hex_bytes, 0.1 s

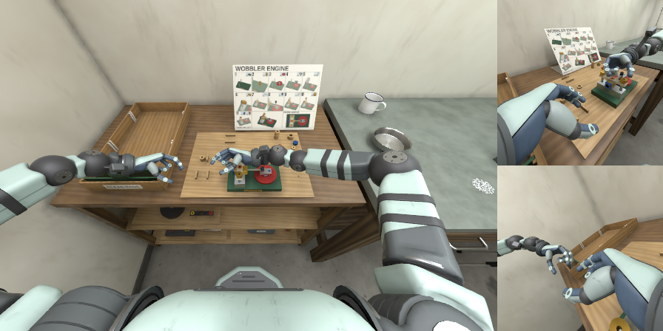R -100 435 324, -77 16 -62, -63 0 78, 25, tips 12 14 104, 13 65 106, 5 37 62, -9 34 55. L -244 454 309, 68 69 -25, -34 0 -94, 44, tips 12 -11 105, 20 -67 105, 5 -68 105, -8 -34 55. Base. Head 0 53. Camera 595, 0 80 60, 100 0 0

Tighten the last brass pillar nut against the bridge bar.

7F37D17BC71E7FF823B3680080080080080080080080080080080080080280580080080080075A800800800800800800800800800800800800800800800800800
